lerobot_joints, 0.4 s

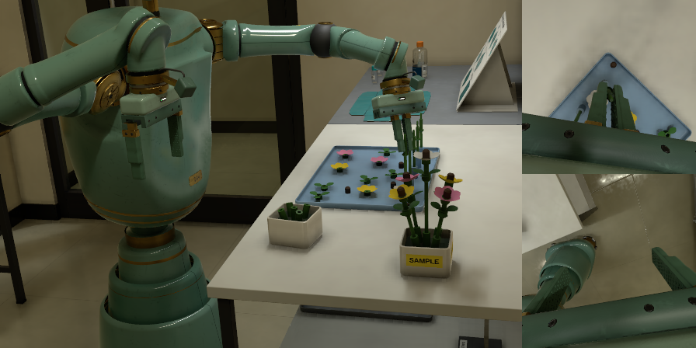R joints 161 87 -129 116 158 -141 85, 361 -441 1084, 0 0 -100, 0 -100 0, 110. L joints 94 34 -87 79 112 -82 15, 625 155 938, 22 -27 -94, -79 -61 0, 8. Torso joints 285. Base. Camera 1047 -1427 1457, -42 84 -33, 90 42 -8
{"right_j1.pos": 161.4, "right_j2.pos": 86.9, "right_j3.pos": -128.6, "right_j4.pos": 116.1, "right_j5.pos": 158.0, "right_j6.pos": -141.2, "right_j7.pos": 85.1, "right_grip.pos": 100, "left_j1.pos": 94.3, "left_j2.pos": 34.1, "left_j3.pos": -87.0, "left_j4.pos": 78.5, "left_j5.pos": 111.8, "left_j6.pos": -81.6, "left_j7.pos": 14.7, "left_grip.pos": 7, "t1.pos": 285.0, "forward.pos": 0.0, "left.pos": 0.0, "turn_left.pos": 0.0}

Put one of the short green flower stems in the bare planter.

{"right_j1.pos": 161.4, "right_j2.pos": 87.0, "right_j3.pos": -128.6, "right_j4.pos": 116.1, "right_j5.pos": 158.0, "right_j6.pos": -141.2, "right_j7.pos": 85.1, "right_grip.pos": 100, "left_j1.pos": 100.6, "left_j2.pos": 28.1, "left_j3.pos": -88.5, "left_j4.pos": 80.5, "left_j5.pos": 117.0, "left_j6.pos": -88.8, "left_j7.pos": 25.6, "left_grip.pos": 0, "t1.pos": 284.8, "forward.pos": 0.0, "left.pos": -0.1, "turn_left.pos": 0.0}
